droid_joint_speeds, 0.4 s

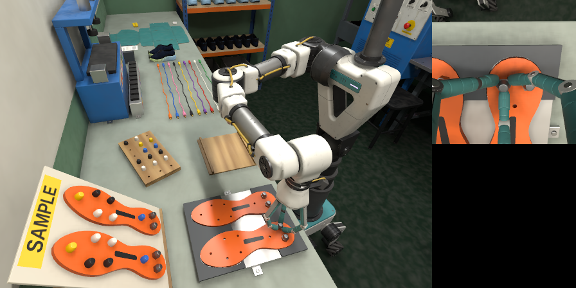R joints 93 -4 -86 80 -93 93 -145, 438 215 877, 0 0 -100, 65 76 0, 13, tips 0 -14 199, 11 6 199, -11 7 199. Torso joints 277. Base. Camera 777 452 1529, -34 -66 -67, -90 44 2

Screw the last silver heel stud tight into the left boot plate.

[-0.01, 0.01, 0.01, 0.01, -0.02, 0.01, 1.51, 1.00, 0.000, 0.012, -0.005, -0.014, -0.011, -0.008, 0.015, -0.011, -0.010, 0.000, 0.000, 0.000, 0.000]
